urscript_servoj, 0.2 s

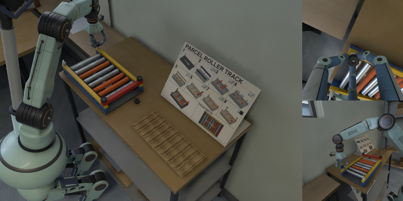R joints -49 23 79 -10 70 130, 373 399 94, 1 0 -100, 22 -98 0, 23, tips 0 -19 145, 20 8 145, -15 9 144. Torso joints 89. Base. Camera 83 -930 1108, 28 60 -75, 90 -43 0
servoj([-0.8593, 0.3935, 1.3831, -0.1832, 1.2139, 2.2638])
rq_move(214)
set_thumb([0.000, -0.019, 0.145])
set_index([0.020, 0.008, 0.145])
set_middle([-0.015, 0.009, 0.144])
set_torso([0.089])
set_base([0.000, 0.000, 0.0000])

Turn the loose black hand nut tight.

servoj([-0.8591, 0.3920, 1.3852, -0.1844, 1.2134, 2.2672])
rq_move(241)
set_thumb([0.000, -0.015, 0.143])
set_index([0.010, 0.007, 0.142])
set_middle([-0.011, 0.005, 0.142])
set_base([0.000, 0.000, 0.0001])
